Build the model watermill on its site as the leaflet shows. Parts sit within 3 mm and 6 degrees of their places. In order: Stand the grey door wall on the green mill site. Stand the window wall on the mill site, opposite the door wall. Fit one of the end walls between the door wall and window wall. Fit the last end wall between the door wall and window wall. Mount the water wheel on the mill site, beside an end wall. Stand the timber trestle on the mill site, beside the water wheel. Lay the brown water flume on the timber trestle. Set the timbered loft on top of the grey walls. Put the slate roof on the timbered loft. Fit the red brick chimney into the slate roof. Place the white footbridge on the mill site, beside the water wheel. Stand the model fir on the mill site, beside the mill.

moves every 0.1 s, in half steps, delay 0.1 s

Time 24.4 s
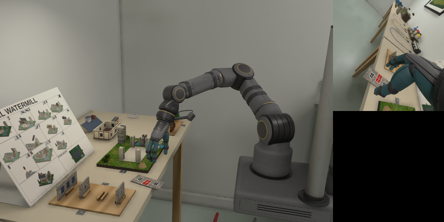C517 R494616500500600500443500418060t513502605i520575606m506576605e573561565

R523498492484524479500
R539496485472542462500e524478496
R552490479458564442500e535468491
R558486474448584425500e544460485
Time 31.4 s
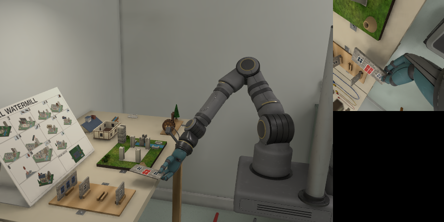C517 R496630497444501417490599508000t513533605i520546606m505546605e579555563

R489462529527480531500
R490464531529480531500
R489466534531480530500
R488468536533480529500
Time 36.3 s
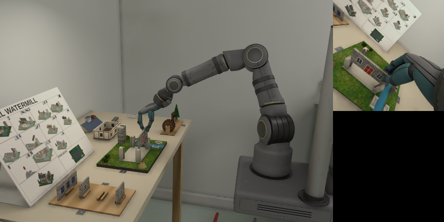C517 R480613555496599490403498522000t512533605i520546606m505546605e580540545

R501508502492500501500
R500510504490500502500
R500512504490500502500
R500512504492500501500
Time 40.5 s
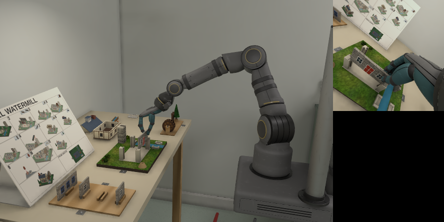C517 R480618557494598483403499526000t511533605i520545605m505546606e580542548

R498526495
R498526495
R498532495502500499500
R498534496
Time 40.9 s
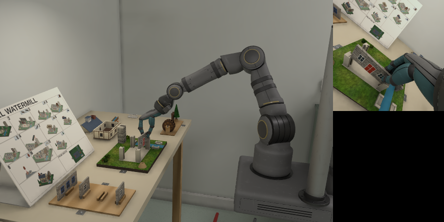C517 R480621556494598484403498526000t511532605i520545605m505545605e579543548

R499534498504500498500
R499532498
R500530500
hold
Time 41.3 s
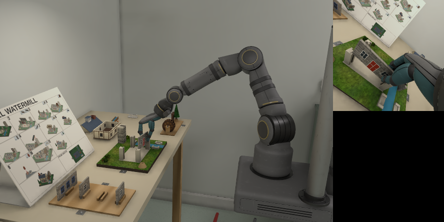C517 R480625556494599486403498526000t512532605i519545605m505545605e577543548

hold
hold
R498500501500500500500
hold
hold
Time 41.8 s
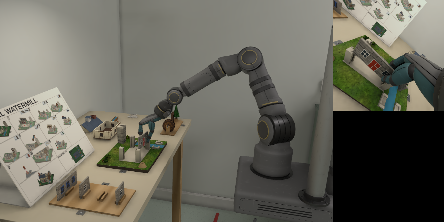C517 R480625556494599486403498526000t512532605i520545605m505545605e577543548

hold
R498500501
hold
hold
Rt503513495m500496498
hold
R498500501
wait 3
Rt501508498i500497499m500497499
Rt500501500i500499500m500499500
Rt500499500i500501500m500501500
Rt500499500i500502500m500502500
Rt500499500i500503500m500503500
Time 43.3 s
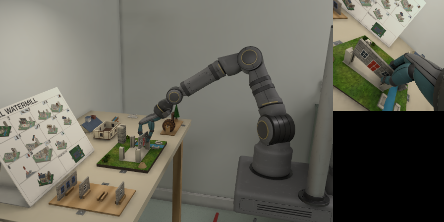C517 R479625556494599486403498526002t512530605i520545606m505545605e577543548

Rt500498500i500503500m500503500
Rt501493499i500508500m500508500
Rt501490499i500510500m500510500
Rt501493499
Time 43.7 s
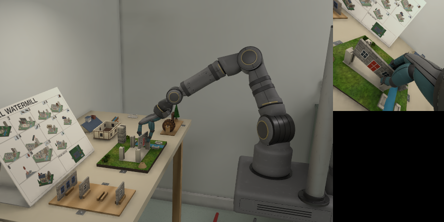C517 R479625556494599486403498526009t512527605i520549605m505549605e577543548

hold
hold
hold
R501498497
R499496492499500498500
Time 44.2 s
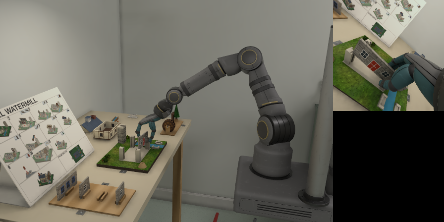C517 R479625556494599486403498526024t513521604i520557605m505557605e577543548

R499494487497500499500
R498492486489500500500
R497490484480500505500
R495488485470500507500
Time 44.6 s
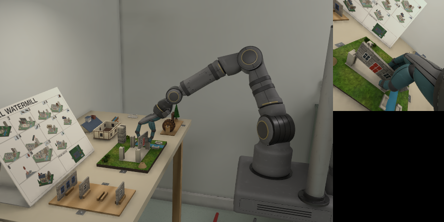C517 R479624553494598483403499526024t513521604i520557605m505557605e578543549

R494486481464498508500
R495486478460498509500
R495486478458498510500
R495486480460500509500
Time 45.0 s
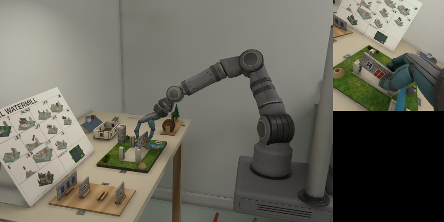C517 R478622550490593465403499526024t513521604i520557605m505557605e581548556

R494488483467500509500
R496490486474500505500
R498494490482498504500
hold
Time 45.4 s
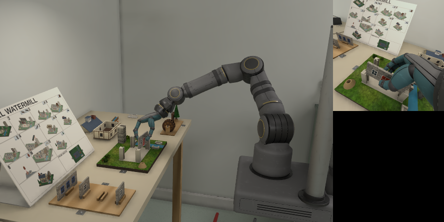C517 R477619546486583447403500525024t513521604i520557605m505557605e584555564

R499500498496500502500
R500500500
hold
hold
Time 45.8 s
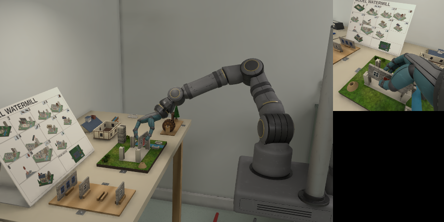C517 R477619545485581443403500525024t513521604i520557605m505557605e584557565

Rt500504500i500495500m500496500
Rm500495500
Ri500495500m500495500
Rt500503501i500494500m500495500
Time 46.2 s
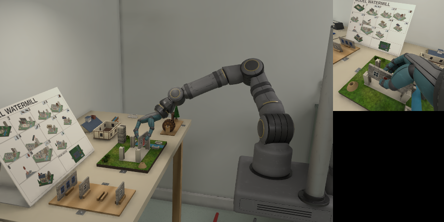C517 R477619545485581443403500525017t513524604i520553605m505554605e584557565

Rt500503501i500495500m500495500
Rt500503500i500494500m500495500
Rt500506500i500494500m500495500
Rt500506500i500494500m500495500
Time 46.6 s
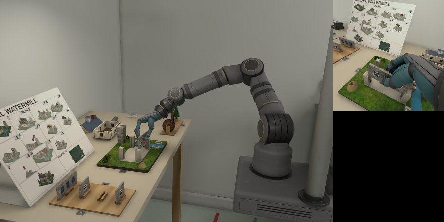C517 R477619545485581443403500525008t513527605i520548606m505548605e584557565

Ri500497500m500495500
Rt500506500i500499499m500497500
Rt500505498i499496498m500498498
Rt501509496i498493497m500496497
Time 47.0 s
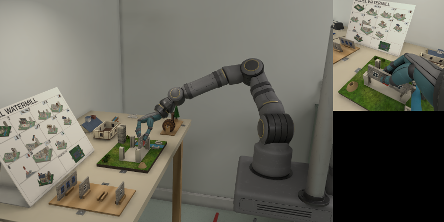C517 R477619545485581443403500525002t513531606i520545606m505545606e584557565

Rt501513494i498491497m499494496
hold
R500500500
R500502500504500498500t501512496
R499504498507500497500
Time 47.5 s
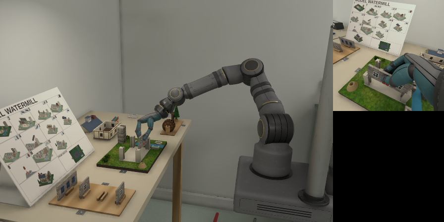C517 R477619545485581443403500525000t513531604i521544606m505545605e584557565

R498506496512500497500
R499510494514500496500
R498508496514500496500
R498508496511500495500
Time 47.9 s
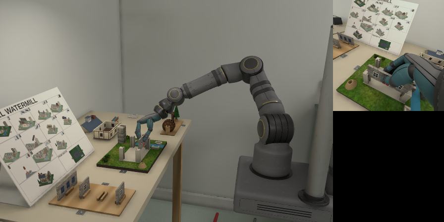C517 R477620545486585449403500525000t513531604i521544606m505545605e583554563

R499508498509500496500
R501508497
R502512499
R502514499
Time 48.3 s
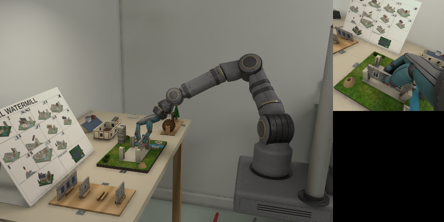C517 R477622545488587453403501526000t513531604i521544606m505545605e581552560

hold
hold
hold
R502510499
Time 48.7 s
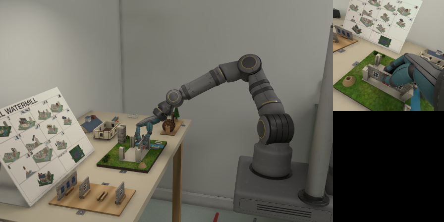C517 R477623545488587453403501526000t513531604i521544606m505545605e580552560

R499520498t501510497m500496499
R499524498t501508497i498494498m500497499
R500522500t501507498
R502518499t501507498i498495498m500498499
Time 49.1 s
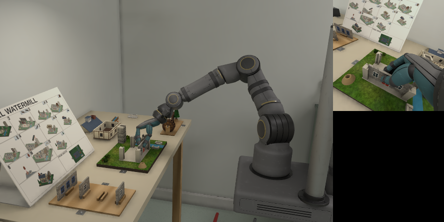C517 R477626544488587453403501525001t513531604i521544606m505545605e580553561

R502518499t500506498
hold
R500506500
Rt500505498m500498499
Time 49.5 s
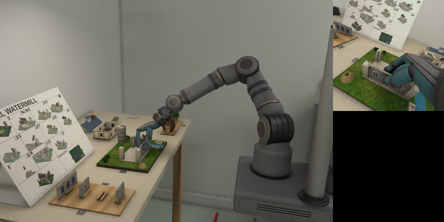C517 R477628544488587453403501525001t513531604i520544606m505545605e579554562

hold
Rt500505499i499495499
R500500500
hold
hold
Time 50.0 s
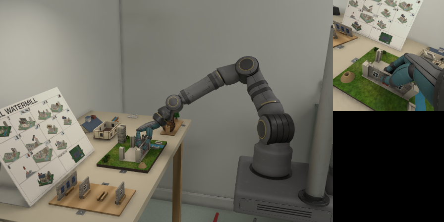C517 R477628545488587453403501525001t513530605i521544606m505545605e579554562

hold
Rt500505499i499496499m500499500
Rt500502500i499499500
Rt500499500i500501500m500501500
hold
Rt500498500i500503501m500502500
Rt500498500i501505501m500503500
R500500500t500495500i501506500m500505500
Rt500495500i499511499m500507500
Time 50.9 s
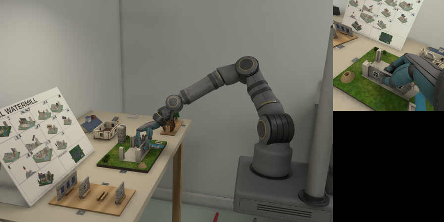C517 R477629544488587453403501525006t513528605i521546607m505548605e579554562

Rt500497500i499507499
Rt500500499i499506499
Ri500502499
hold
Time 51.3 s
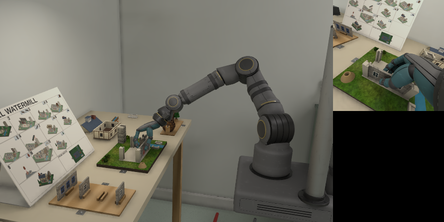C517 R477629544488587453403501525016t513525604i520554606m505554605e579554562

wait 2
R503486507t500498500i500502500m500502500
R505472515t500496501i500504500m500504500
R505456522t500496500
R502452519
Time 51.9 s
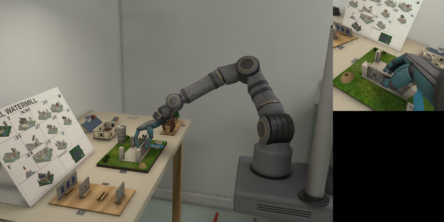C517 R477627545488587453403501525019t513524604i520555605m505555605e580554562

R481456493
R459464464
R435474429498500501500
R420480411496500502500
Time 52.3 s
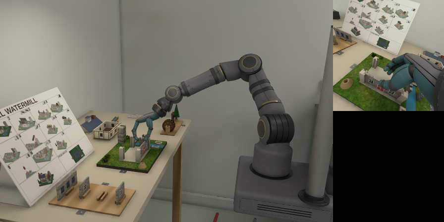C517 R475619545488587453403501525023t513521604i520558605m505558605e579552559

R413484399
R411486395496500502500
R410488394497500503500
R410490394495500504500
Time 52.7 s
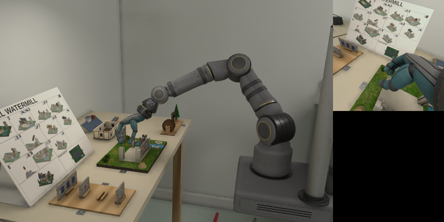C517 R460616529488586451403501525024t513521604i520558605m505558605e566551551

R410494394
R411496395496502502500
R411500395496502502500
R413504395495500502500
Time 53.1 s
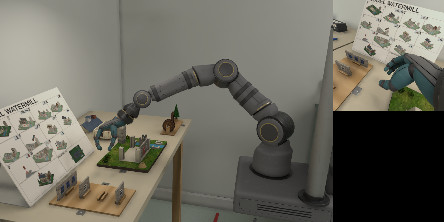C517 R444615510487585449403500525024t513521604i520558605m505558605e551555540

R416512397
R421518404497500503500
R439524424
R459526448
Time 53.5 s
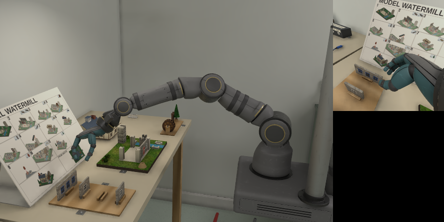C517 R429616492487584447403500524024t513521604i520558605m505558605e538566527

R480520476
R491510491
hold
R501500502
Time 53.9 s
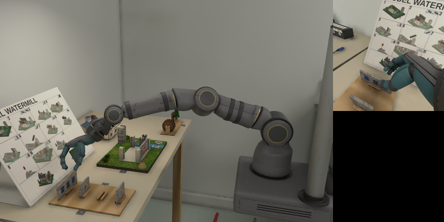C517 R424620485486584447403499525024t513521604i520558605m505558605e533575520

hold
hold
R499512492
R495526485
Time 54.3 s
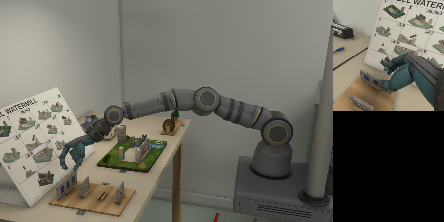C517 R424620485486584447403499525024t513521604i520558605m505558605e533574520

R494538476
R495536478
R496534477
R496528482
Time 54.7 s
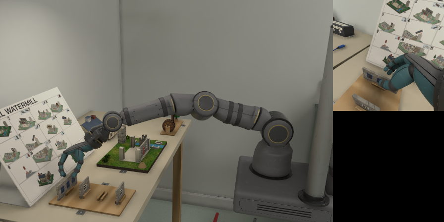C517 R423625482486584447403499525024t513521604i520558605m505558605e532578517

R497518488
hold
hold
hold
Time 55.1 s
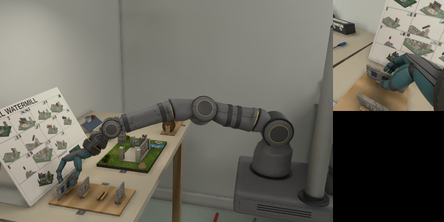C517 R422629479486584447403499525024t513521604i520558605m505558605e531581515

hold
hold
R502498504
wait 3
Rt500502501i500497500m500497500
Rt500504501i500495500m500495500
Rt500505500i500495500m500495500
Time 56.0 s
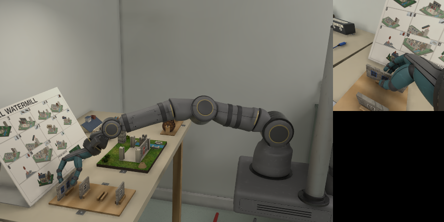C517 R422629479486584447403499525023t513521604i520557605m505557605e531581515

Rt500506500i500494500m500494500
Rt500506500i500494500m500494500
Ri500494500m500494500
Rt500505500i500494500m500494500
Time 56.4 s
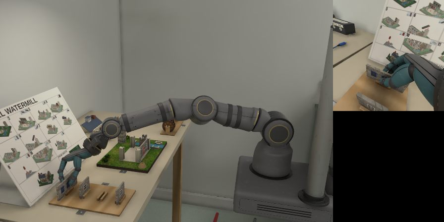C517 R422629479486584447403499525010t513527605i520550606m505550606e531581515

Rt500506500i500494500m500494500
R501494502t500506500i500495500m500495500
R501482502t500504499i499498499m500498499
R504468505t500504498i499498499
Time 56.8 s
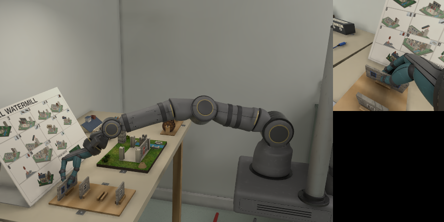C517 R422629479486584447403499525002t513531606i521545606m505545607e531581516

R513458525i499499499m500499498
R528456551i500501499
R543456581502500499500e536424576
R557458602
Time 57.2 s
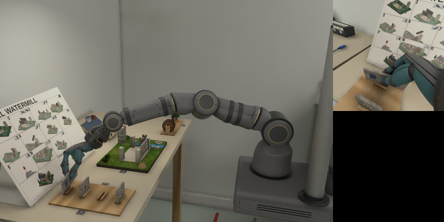C517 R424623483485583447403499525002t512530605i519543606m506546606e533575519

R565460613504500498500
R566462617
R567466619504500498500
R565468620503498497500
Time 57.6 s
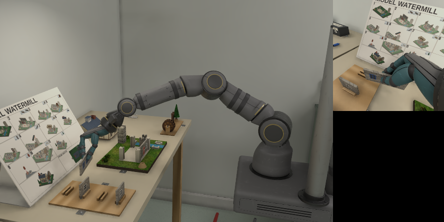C517 R434616501485584448403499525002t512530605i519543606m506546605e543562534

R565472620505498496500
R565474620
R565478620504500498500
R566480622504500498500
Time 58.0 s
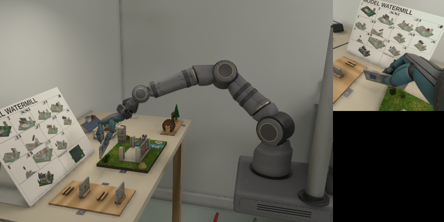C517 R446611522487586450403500525002t512530605i519543606m506546606e554555545

R564488618504500498500
R561496611504498498500
R548510586e543512542
R531518558e527516531
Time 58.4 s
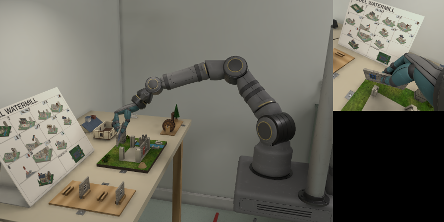C517 R458609542487587452403500525002t512530605i519543606m506546606e566553554

R516516530e513512518
Re503504507
R502502504
hold
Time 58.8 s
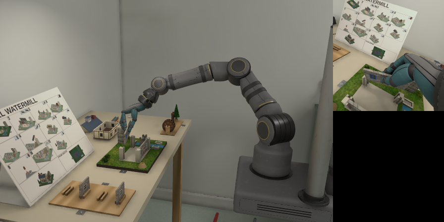C517 R462611550488587453403500524002t512530605i519543606m506546606e570555558

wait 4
R499500498
hold
hold
hold
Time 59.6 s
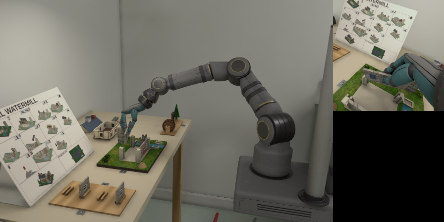C517 R462612550488587453403500524002t512530605i519543606m506546606e569555558

R499502503497510497500
R497506503490518493500
R497506503488524492500
R497508503488524492500
